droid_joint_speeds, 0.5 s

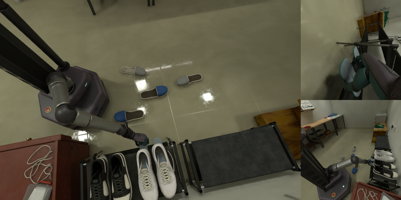R joints 33 69 27 82 12 -15 -91, 710 -155 174, 33 -48 -82, 84 55 1, 40, tips 15 9 124, 15 84 125, 6 44 71, -10 40 63, -21 39 57. Torso joints 80. Base. Camera 828 -198 1308, -16 33 -93, 93 36 -3

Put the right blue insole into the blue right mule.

[-0.16, -0.32, -0.05, 0.44, 0.20, -0.22, 0.08, 0.73, 0.000, 0.002, 0.000, 0.000, -0.002, 0.000, 0.000, 0.000, -0.010, 0.000, 0.000, -0.010, -0.001, 0.000, -0.005, 0.000, 0.000, 0.000, 0.000]
